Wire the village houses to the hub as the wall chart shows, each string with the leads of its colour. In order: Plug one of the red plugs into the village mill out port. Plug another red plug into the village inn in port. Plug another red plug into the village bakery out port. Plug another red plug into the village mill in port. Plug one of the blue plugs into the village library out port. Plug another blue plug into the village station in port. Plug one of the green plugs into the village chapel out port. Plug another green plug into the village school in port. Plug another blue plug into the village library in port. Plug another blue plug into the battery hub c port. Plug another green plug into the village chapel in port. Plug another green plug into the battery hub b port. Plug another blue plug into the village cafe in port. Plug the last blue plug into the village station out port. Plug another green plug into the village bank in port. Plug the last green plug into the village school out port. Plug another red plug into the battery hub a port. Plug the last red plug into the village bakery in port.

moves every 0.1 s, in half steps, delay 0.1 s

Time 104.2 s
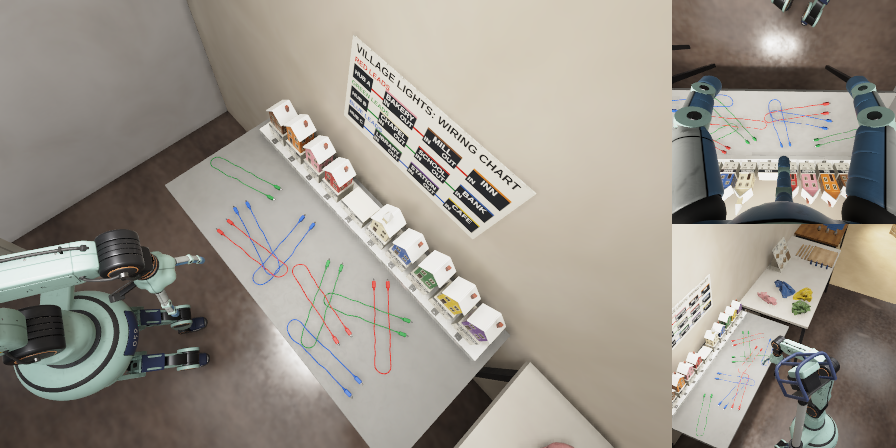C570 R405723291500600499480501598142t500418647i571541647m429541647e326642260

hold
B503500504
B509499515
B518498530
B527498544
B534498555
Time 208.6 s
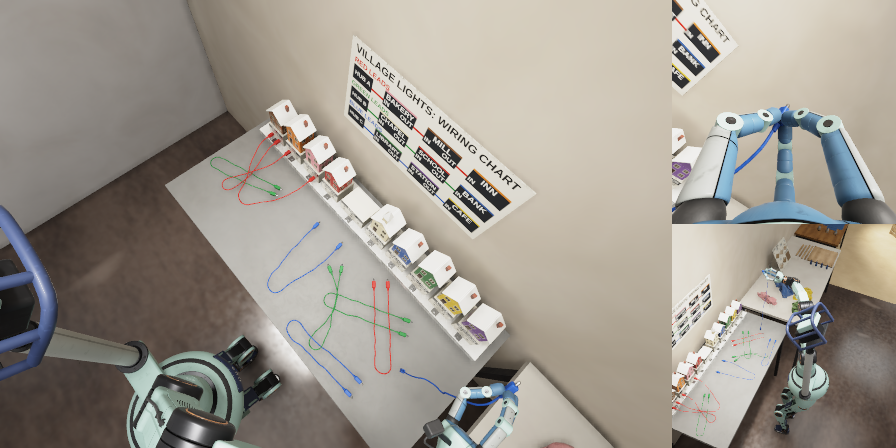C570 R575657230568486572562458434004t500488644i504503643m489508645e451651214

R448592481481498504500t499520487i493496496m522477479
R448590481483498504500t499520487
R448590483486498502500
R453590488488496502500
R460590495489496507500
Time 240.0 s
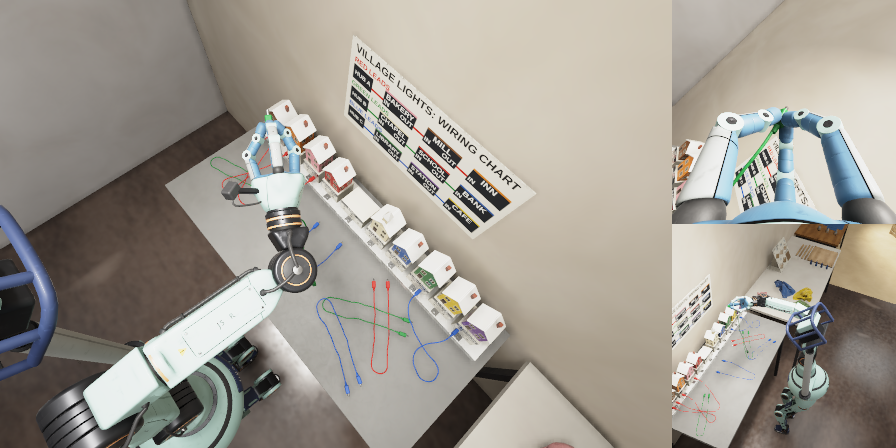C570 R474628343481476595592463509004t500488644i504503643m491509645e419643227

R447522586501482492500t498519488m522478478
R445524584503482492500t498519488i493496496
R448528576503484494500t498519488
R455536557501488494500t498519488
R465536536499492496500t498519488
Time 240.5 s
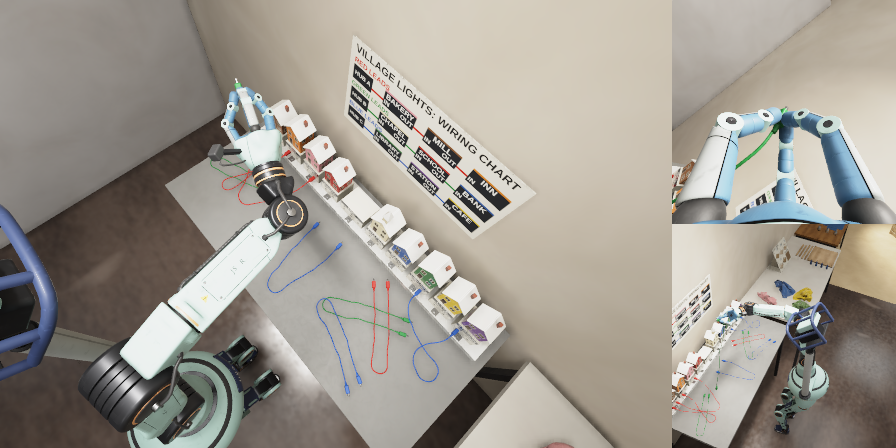C570 R459635366464476590587457524004t500488644i504503643m491509645e428646239

R482520516t498518489i494497497m521478479
Rt498513493i500501501m515481486
Rt498513492m515481485
R500500498t498514492m517480483
Rt498514492
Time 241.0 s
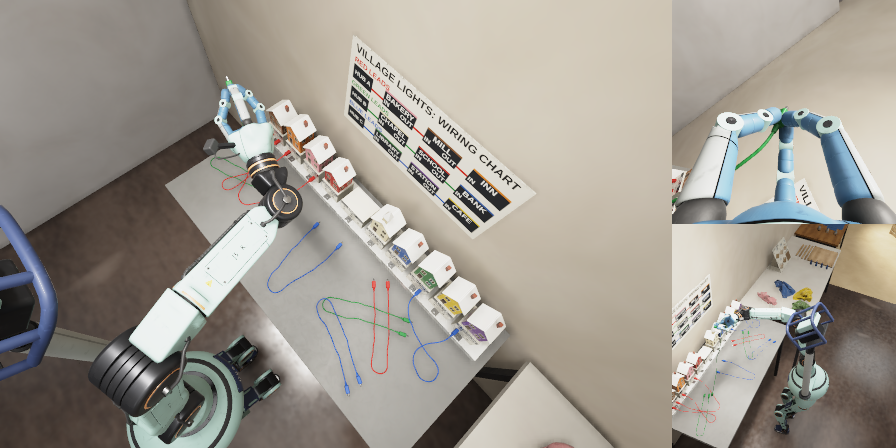C570 R454640370460477589586456527004t500488645i504504643m491509645e430647242

R497514496498500498500t498515492m517480484
R489542489495498495500t498515492
R485566476491498495500t498515492
R489580458489500493500t498516491i498499498m518480482
R492584447489502491500t498518490i495497497m520478480
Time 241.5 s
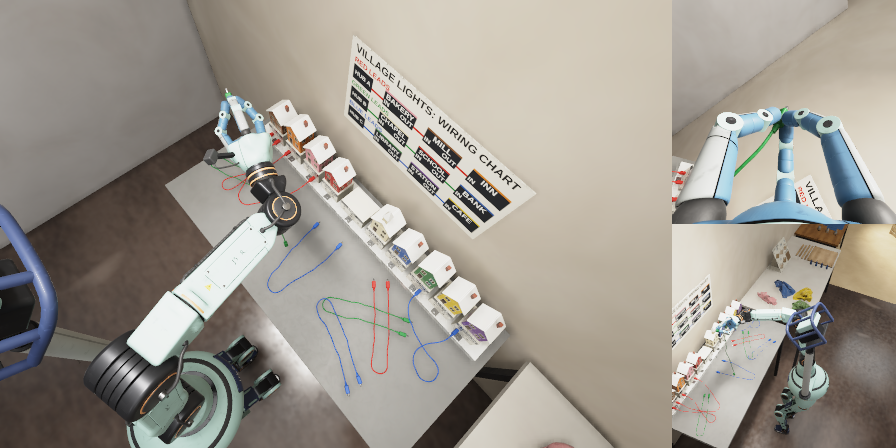C570 R452648368459481589584455529005t500487645i504504644m491508645e428646240

R495588443489500491500t498520488i493496495m522477478
R495588443489498491500t498521487i492495494m523477476
R495588443489498491500t498520487i492496495m523477477
R495590443489500491500t498520488m522478478
R495588443489500493500t498519489m521478479
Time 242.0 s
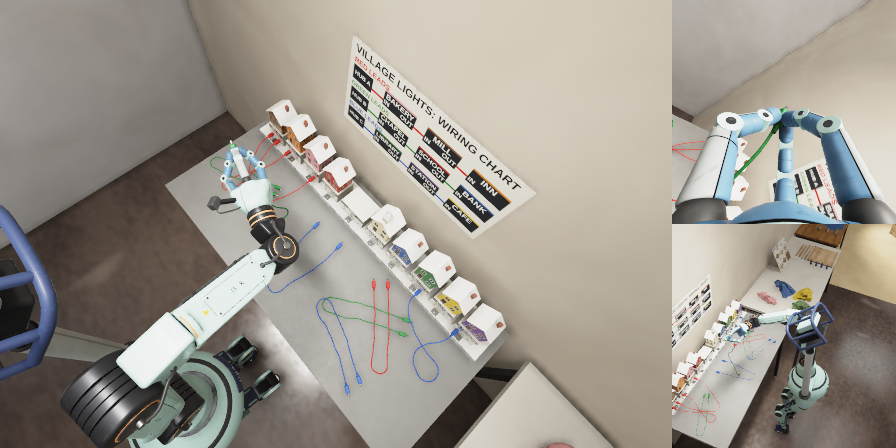C570 R450672352458493591581451533004t500488644i504503643m491508644e424644232

R501588446489502495500t498519489
R508586453489504495500t498519489
R519586462488506497500t498519488i493496496m522477478
R534584472490510499500t498520488
R547582480490514499500t498519488
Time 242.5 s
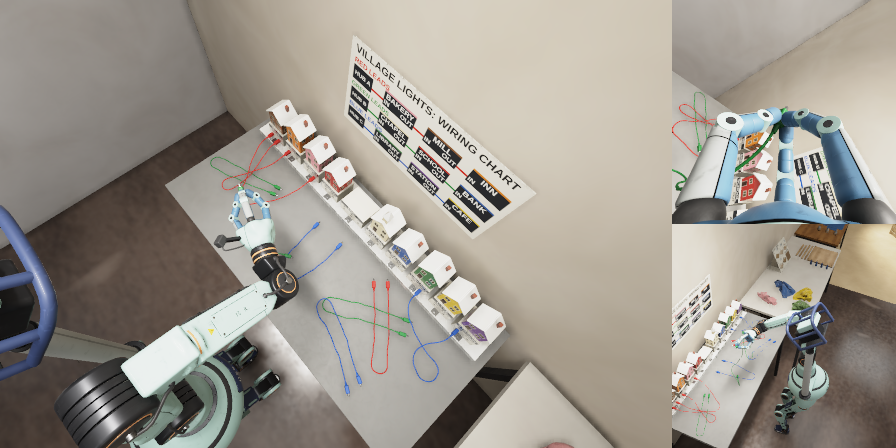C570 R451696338461503592579450535004t500488644i504503643m491508644e424644231

R558582487490516501500t498517490i495497498m519478481
R565580492492518501500t498518490i495497497m520478480
R567580496494520501500t498517490i497498498m519479481
R569580496494522503500t498519488i495497496m522477478
R569578494494524503500t498521487i493496495m523476476
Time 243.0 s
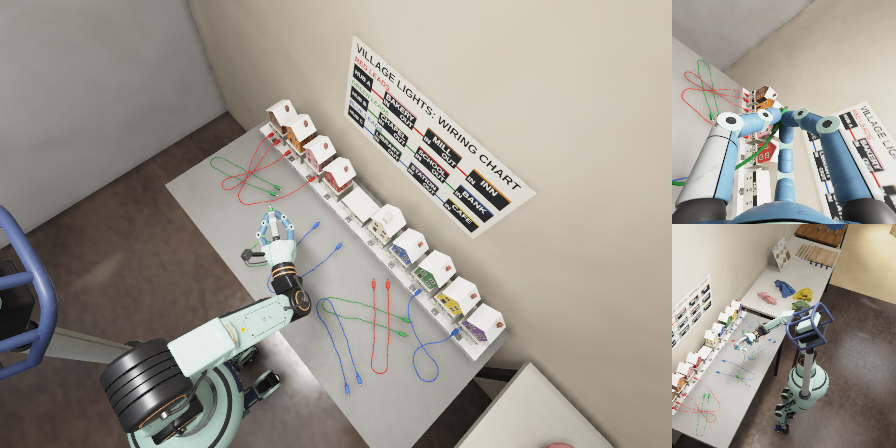C570 R468718335476510597584453526004t500488645i504503643m491508644e435648238

R569578494494526503500t498521488i493496496
R567580494492528503500t498519489m521477479
R567580494492530503500t498519489
R567578496492532503500t498519489i494496496
R567578496490532503500t498520488m522477478
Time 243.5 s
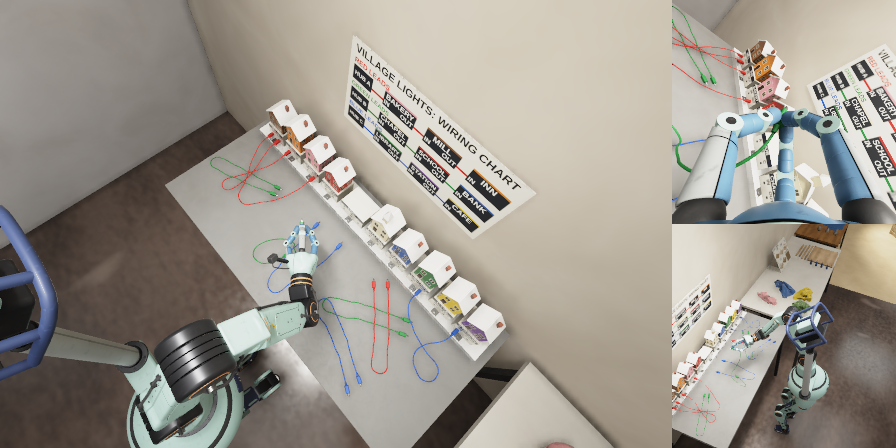C570 R487740333499516599590457508004t500488645i504503643m491508645e449656246

R567578496488532501500t498520488
R567578496488534501500t498519488
R567578496486534500500t498519488
R567578496486534502500t498519488
R567576498486536502500t498519488
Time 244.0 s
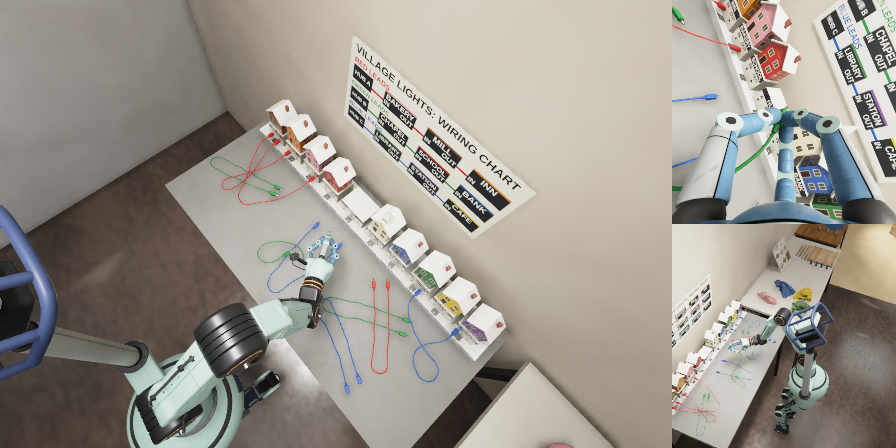C570 R506762332527526593589457486004t500488644i504503643m491508644e460665255

R565576498484536502500t498519489m521477478
R565576498484536502500t498519489
R565574498486536502500t498519489
R564572500487536504500t498519488
R562566504489534505500t498519489
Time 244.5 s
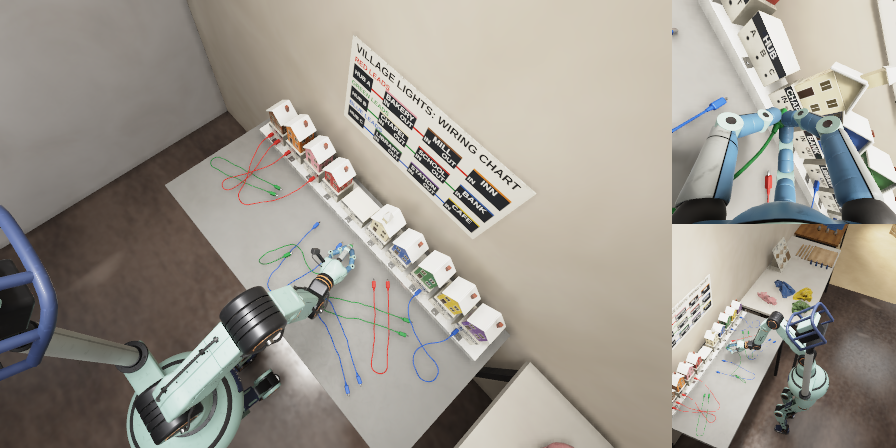C570 R525784331553538575582456464004t500488644i504503643m491508644e467678264

R557556509492528503500t498519489
R551546512494522501500t498519489i495497497
R542532515498516500500t498519489
R532520516500512500500t498519489
R520508515502506498500t498519489
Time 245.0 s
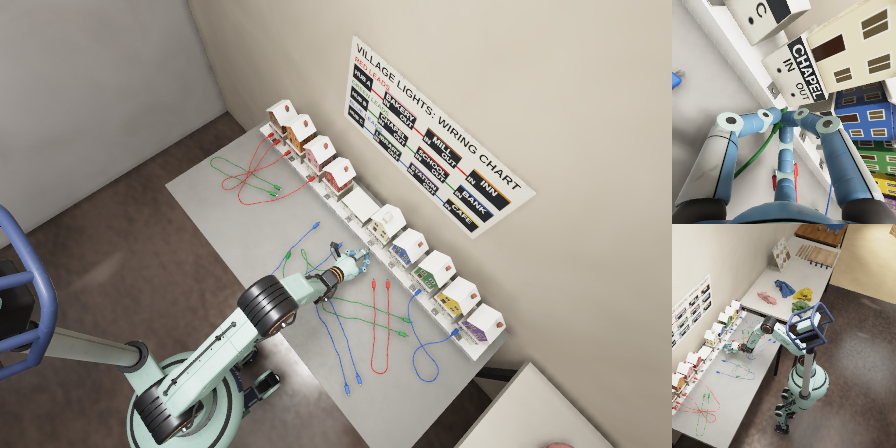C570 R540799332568544559573455449004t500488644i504503643m491508644e471690272

R513500510t498518490i497498498m519477480
R505500505t498513493i501500501m515481486
R502500502t498514492i501500500m515481485
Rt498515492m516480484
Rt498515492
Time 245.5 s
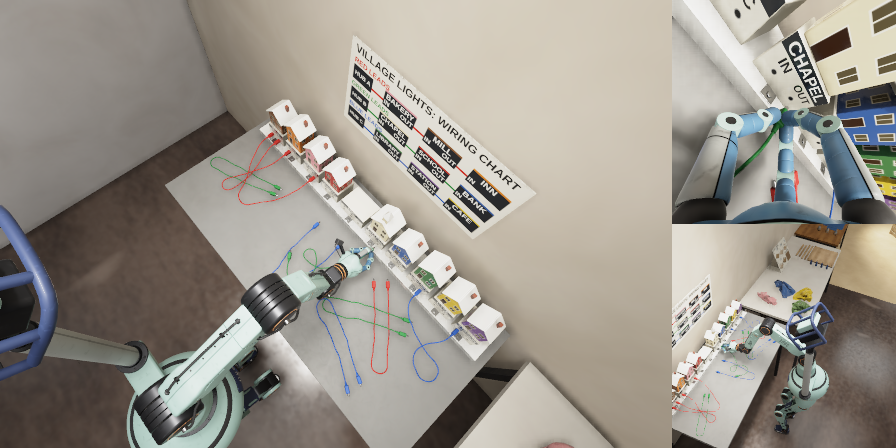C570 R543800334570543557572455447005t500487645i505503644m491508645e472693274

Rt498515492
Rt498515492i499500500
Rt498515491
Rt498515491
Rt498515492
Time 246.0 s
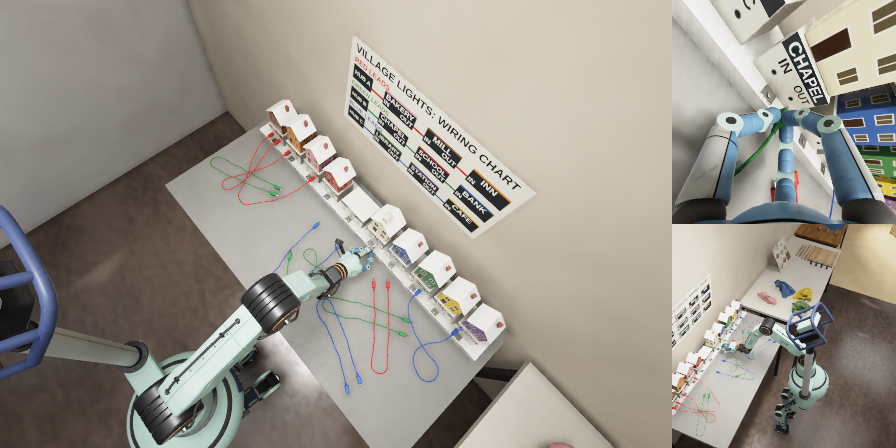C570 R543800334570543557572455447005t500487645i505503643m491508644e472693274

Rt498515492
Rt498515492
R503500504498498502500t498515492
R509498509496494503500t498515492
R511498509t498515492
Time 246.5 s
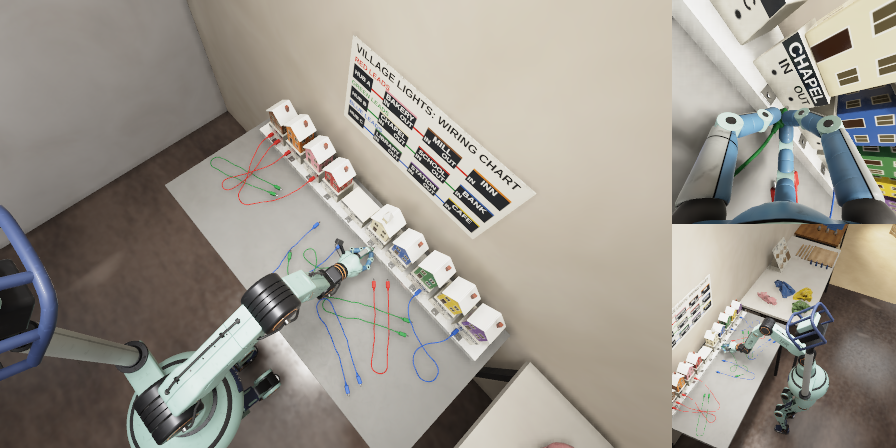C570 R544800335569544557572455447005t500487645i505503643m491508644e472693274

R509500505t498515492
R507500505500498502500t498515492
R505500507t498515492
R505500507t498515492
R507500507t498515492
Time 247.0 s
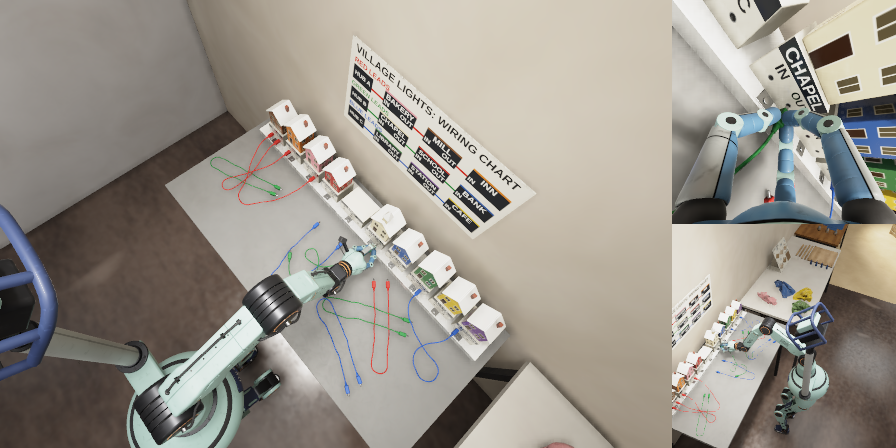C570 R546800337567546559574455450005t500487645i505503643m491508644e473693273

R507500505t498515492m515480485
R509502507t498517490i497498498m517479483
R509504509t498519489i495497497m520478481
R511502509t498521487i492495495m522477478
R513502512t498521487m521477479
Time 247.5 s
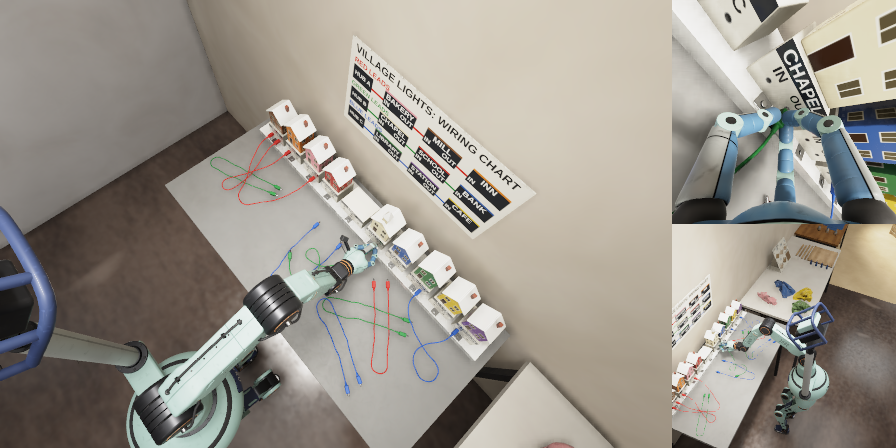C570 R547800338567546559574456450005t500487645i505503643m491508644e473695273

R513504512t498519489m520478480
R513504512t498519489
R513504512t498519489
Rt500518490i483489485m522484483
hold
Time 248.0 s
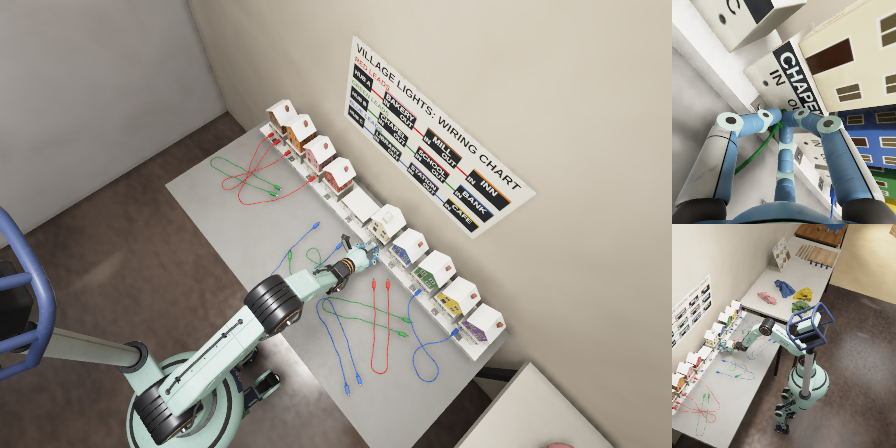C570 R548800339567546559574455450004t500488644i504503643m491508644e473695273

hold
R507504505t500516491i485491488m520485485
R505504505t500507496i493496495m509493494
R504504502t500499500i501500500m499500500
R500504500t500497500i502501500m498501500
R498498498t500496500i504502500m497502500
R495488495t500490501i514507502m491503501
R489476491t500489501i514508503m489503501
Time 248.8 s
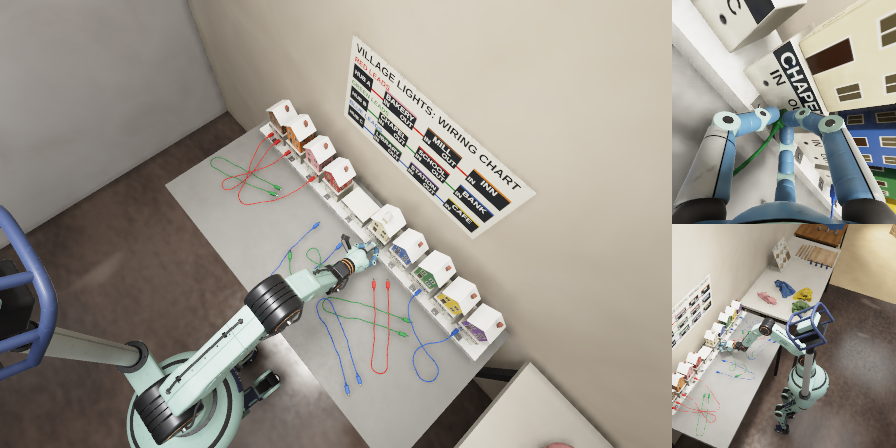C570 R548800339567546559574455450009t500485644i505504642m489510645e473695273

R481468488500498500500t500493502i512507504m492502502
R464470483498492502500i507504502
R446472479498486502500i504502502
R427476475498478502500
R413482473496472503500m499499500
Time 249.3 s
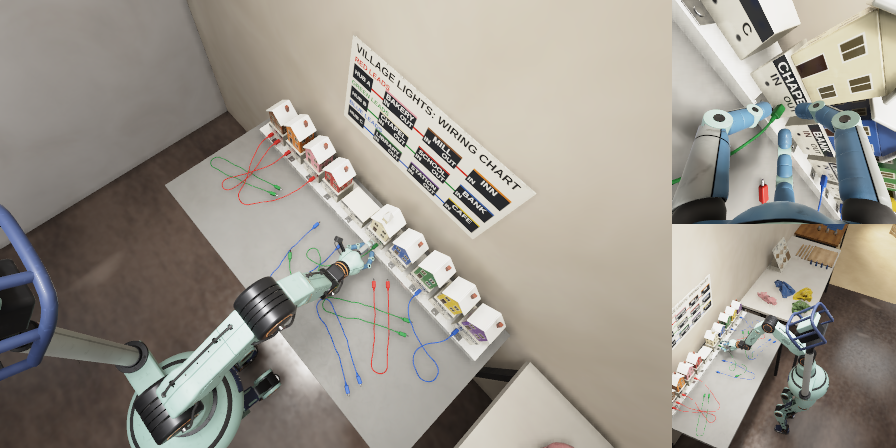C570 R540792335563547562577456455033t500475646i520512646m479513647e469685270

R407488472495468505500
R405492472495466505500
R403500472494466503500
R403506472494468503500
R403508472494468503500
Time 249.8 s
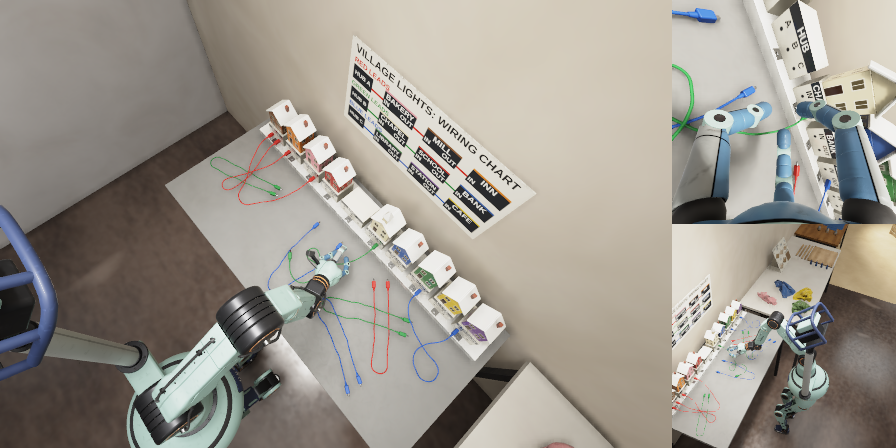C570 R514789328542552574588457480034t500475647i521513647m478512647e465674263

R401508472494466503500
R401506472494466503500
R402504474494466503500
R404502474494466503500
R406504476496468503500
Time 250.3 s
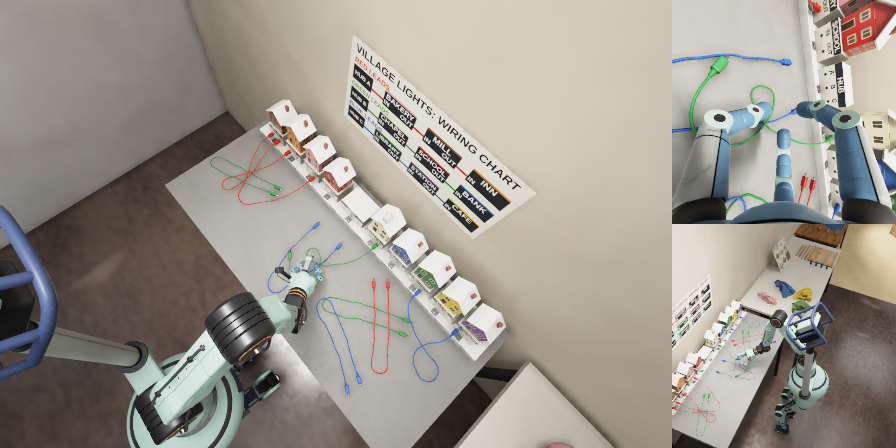C570 R487791320518557580590458509034t500475647i521513647m478512647e461669259

R423512486496474501500
R442520499496480501500
R467520506498486502500
R487516508
R497512508500498500500
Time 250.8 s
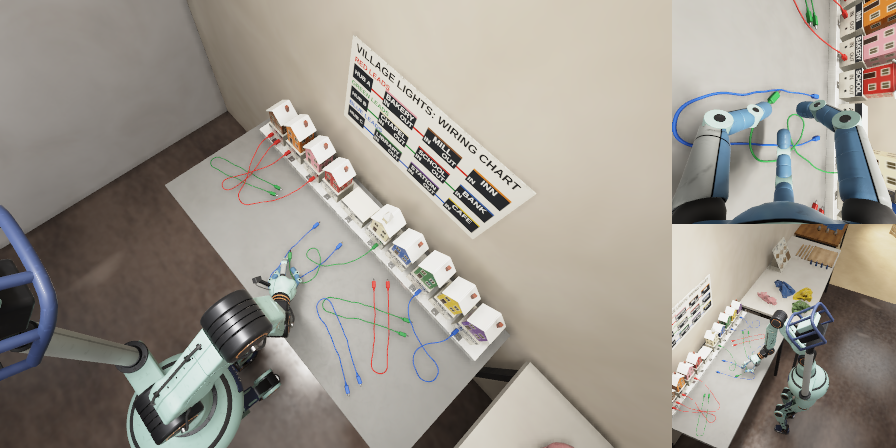C570 R469794317501560580587460529034t500475647i521513647m478512647e460669260

R499508506
hold
R500502500
R500502500
hold
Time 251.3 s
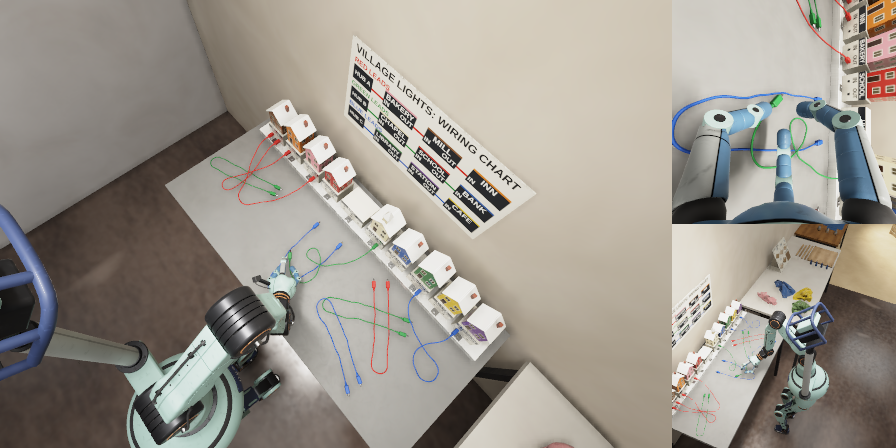C570 R468796318500560580587460530034t500475647i521513647m478512647e461671262

hold
R508520517500496500500t500505500i496497500m505498500
R514540534500490500500t500503499i495497498m505498498
R515550542500488500500t500504500i496498500m504498500
R513548540500490500500t500503499i496498498m504498498
